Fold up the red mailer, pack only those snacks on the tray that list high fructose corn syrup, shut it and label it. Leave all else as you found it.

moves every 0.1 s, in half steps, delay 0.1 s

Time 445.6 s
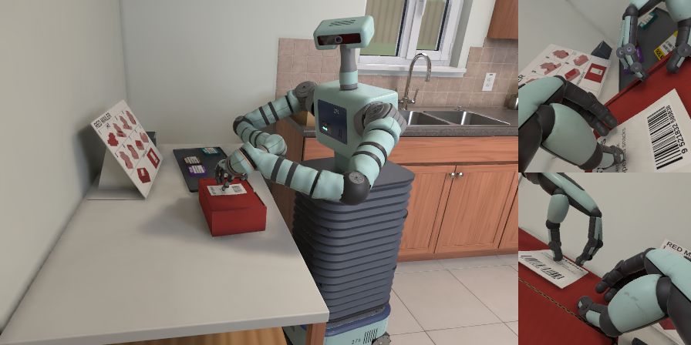C521 R488618542464577447423444470018t526532600i518562605m504562605e488597639 L479614521479594527554534423019t507479605i517448606m504448605e567593472

Rt474461500 L545498509t511512501i500496500m500495500
Rt472459499 L535458490t510518500i500490500m500490500
R494516506506500500500t471458497e496494500 L530426466t506521498i500486500m500486500
R497484520510498497500t471456495e491480511 L537432442t497505499i500489500
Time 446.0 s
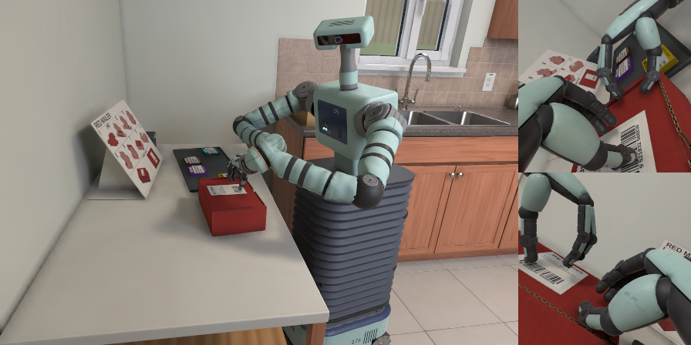C521 R488617541465577447423444470020t522529602i518562605m504562605e487596639 L489609521479594527554534423038t519492606i517441606m504441605e576589465

R492456541514496495500t469458494e484464529 L548448423t494495499
R473450560518494491500t475468491e477436555 L553456419t494491500
R454452571521494487500t485485492e476410577 L557460415
R450450577523492485500t503505501e487396589 L559460412
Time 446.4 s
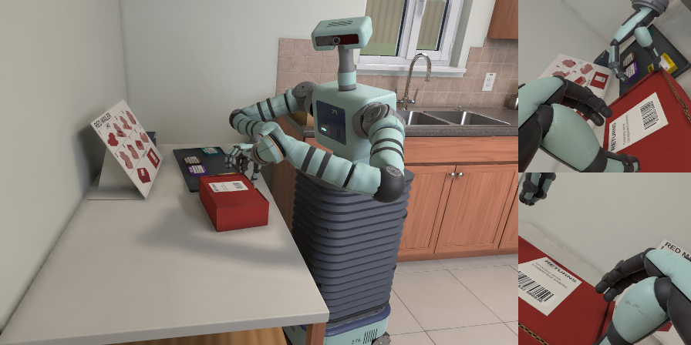C521 R483608551471585455421453461058t491491598i518562605m504562605e482583651 L499599504480594528554535423045t514491605i517433606m504433605e590581459

R458456567519492485500t517521507e499408578 L552464425t499499500
R476472537512496491500t520523507 L530478458
R491490513t516517503 L509494487
Rt509510500
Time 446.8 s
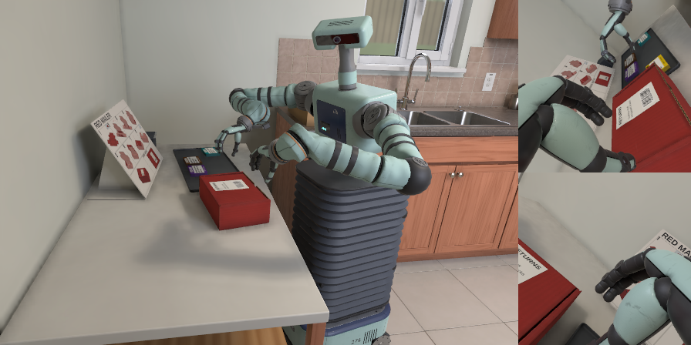C521 R476601563481591464419464453040t506509604i518562605m504562605e482570662 L507593491480594528554535423044t513489605i517433606m504433605e597577457

Rt505505500
hold
R504498502
R506498504
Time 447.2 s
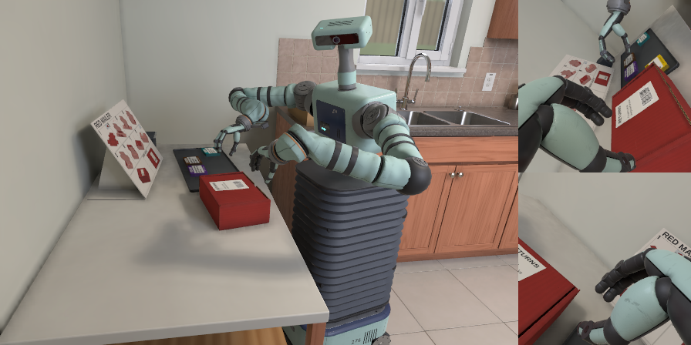C521 R476601563481591464419464453033t513516604i518562605m504562605e482570661 L507593491480594528554534423044t513489605i517433606m504433605e597577457

R506498504 L504498502
hold
hold
R533520490488500509500t500499500i500501500m500502500 L471510526500498500500t500499500i500501500m500501500
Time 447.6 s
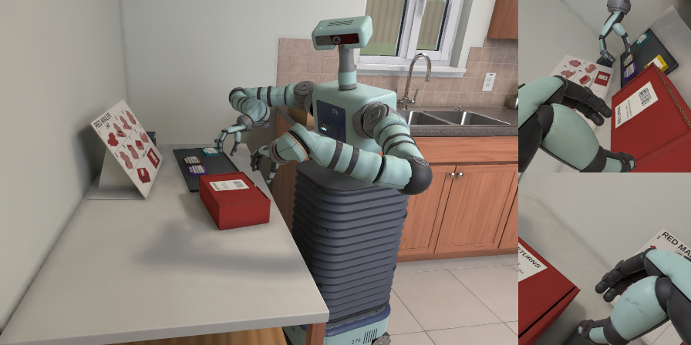C521 R476601563481591464419464453033t513517605i518562605m504562605e482570662 L507593491480594528554534423044t513489605i517433606m504433605e597577457

R563540478479502517500t500497500i500503500m500504500 L441522550500496500500t500494500i500507500m500507500
R571548476473502520500i500503500m500503500 L429526556500496500500t500488500i500512500m500512500
R569550476475502517500t500501500i501500500m500499500 L427526556500494500500t500488500i500513500m500512500
R545560479483500511500t500507499i500496499m500497499e525572475 L429526558t500490500i500507500m500506500
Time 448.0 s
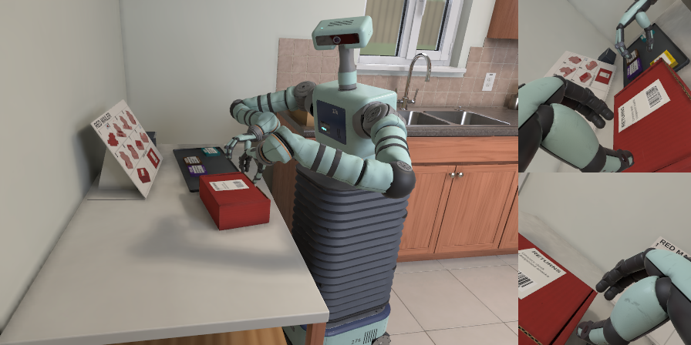C521 R488610558470582451424449461038t513514605i518564605m504565605e486592654 L495598500480594528556534425028t513482605i518441606m504441606e583582461

R517568485t500502500i500498500m500498500e515536489 L431524558498496502500t500495500i500504500m500504500
R504544494t500504500i500498500m500499500 L431524558498494502500t500499499i500503499
R502512500498498500500t500498500i500500501 L433528556500494502500t500493498i500506498m500504499
L441542552500496502500t500499500i501500500m500501500
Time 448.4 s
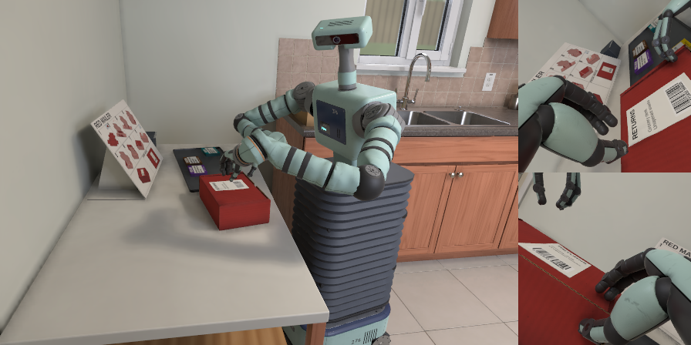C521 R492620555467578447426444464031t513519604i518561605m504564605e489597653 L479604512479594527559534426015t513475604i517448605m504447606e568587468

Rt500498500m500497500 L453554545i500498501
L474548528
Rm499496501 L497534510i500499500
Rm499496501 L519518509
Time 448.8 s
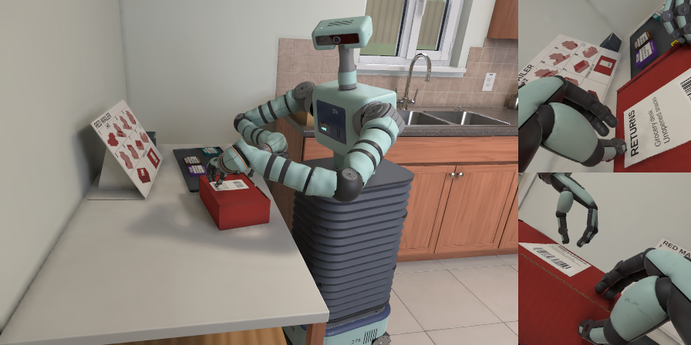C521 R492620555467577446426443464033t513517604i518562606m504564605e489597653 L471615520479594527559534427014t513474605i518447606m504448605e562593474

Rm499495501 L535508514500498500500
L541506518t502504501
L541504520t502505501
Rm500494499 L537504524t502507502
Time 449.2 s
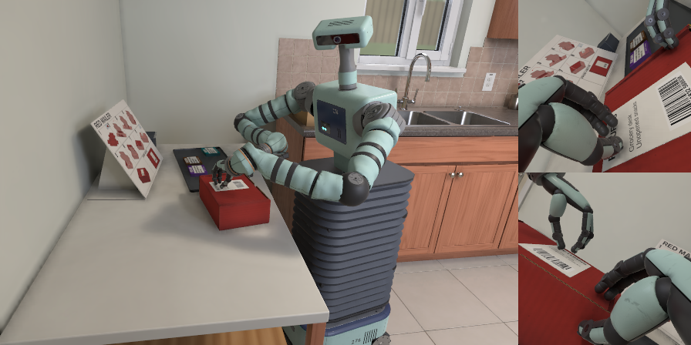C521 R492620555467577446426443464034t513517604i518562606m503564606e489597653 L478616523478594526560535428010t511470603i518447605m504448605e569594471

L538504528t502507502
Rm500494499 L538504532t503508502
L536504532t503508502
Rm499493499 L536504534
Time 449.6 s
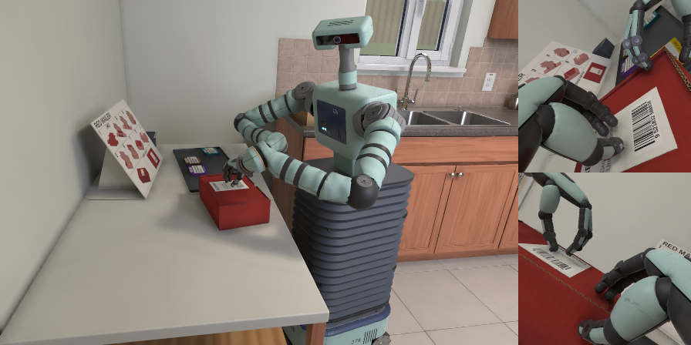C521 R492620555467577446427443464033t513517604i518562606m504563605e489597653 L486616529477594526560535428011t512471604i518447605m504448605e573594469

L538498530t504510501i500498500m500497500
L535464510t507515501i500492500m500492500
R500500502 L531428486t507520499i500487500m500487500
R501468516506500494500 L541426456t500511499i500488500m500488500
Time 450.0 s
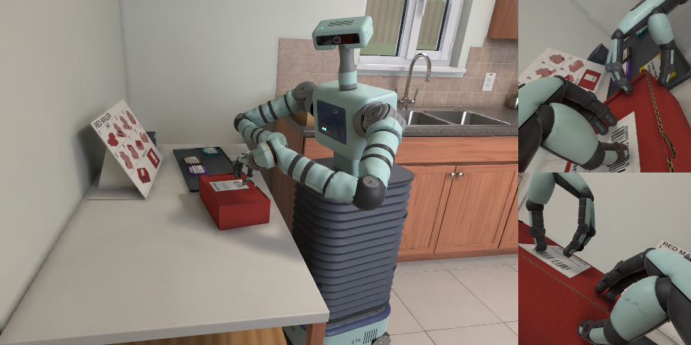C521 R492620555467577446427443464033t513517604i518562606m503563605e488597653 L493610532478594526560534428029t514484605i518443605m503442605e577590465

R498436532510498491500m500493499e483452525 L554446433t498502499
R479430551515494489500m501501500e477410551 L562456422t497497500
R456442565521492487500m501504501e485380579 L565460420
R444450571523492485500m500505501e501370590 L563462420
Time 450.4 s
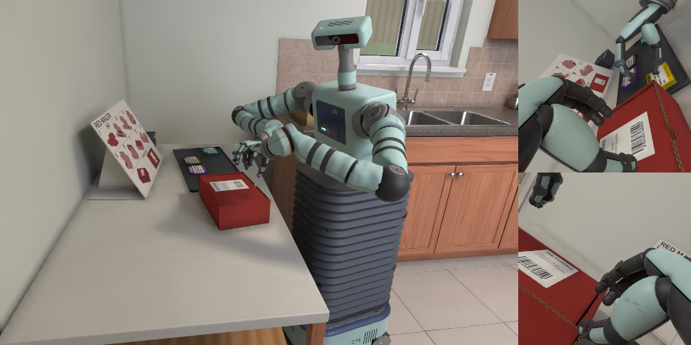C521 R488609563474584453424452456031t513517604i518562606m503558605e485579664 L504599517477594526560535428045t513490604i518433605m503433606e594580458

R448454569521492485500 L558464427
R468468544514496491500 L536478456
L513492485
hold
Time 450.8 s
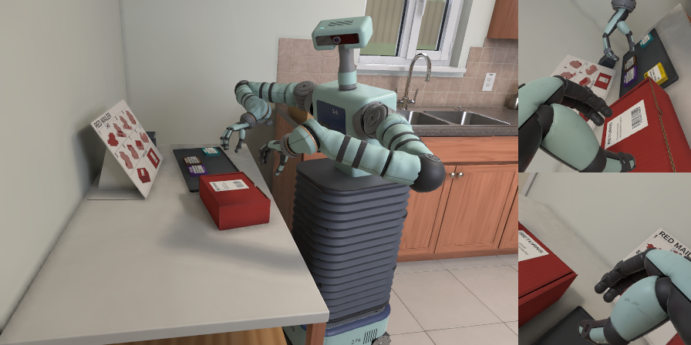C521 R480601575483591462423464448032t513517604i518562606m503562606e488563676 L514593505477594527560535428044t513489605i518433605m503433606e605574457

R498498500
R500498502500500500500
hold
hold
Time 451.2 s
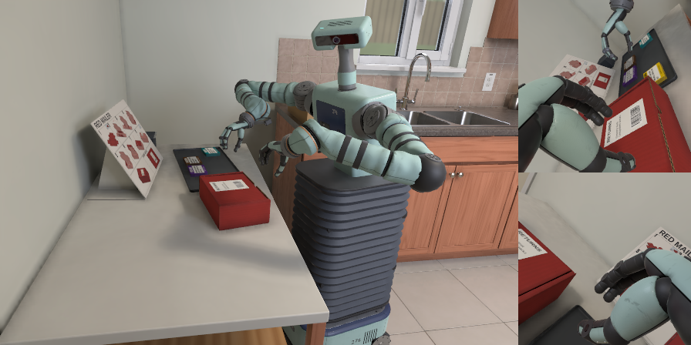C521 R479601575483591463423464448032t513517604i518562606m503562606e488563676 L514593504478594527560535428044t513489605i518433605m503433606e605574457

hold
hold
hold
hold
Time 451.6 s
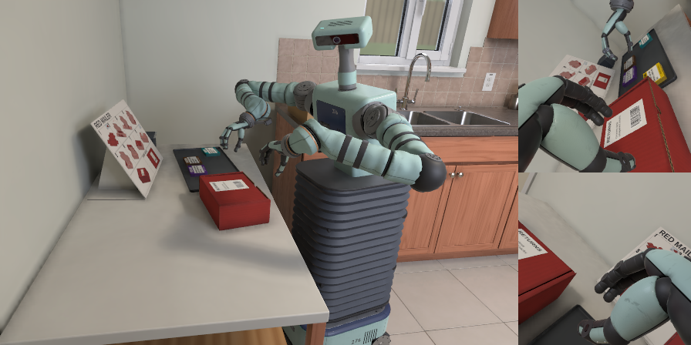C521 R479601575483591463423464448032t513517604i518562606m503562606e488563676 L514593504478594527560534428044t513489605i518433605m503433606e605574457

hold
hold
hold
hold
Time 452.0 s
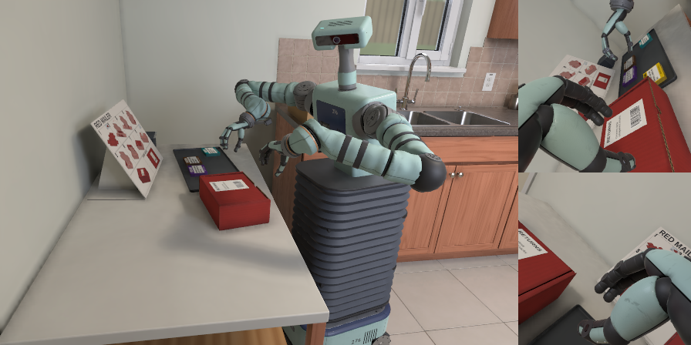C521 R479601575483591463423464448032t513517604i518562606m503562606e488563676 L514593504478594527560535428044t513489605i518433605m503433606e605574457

done
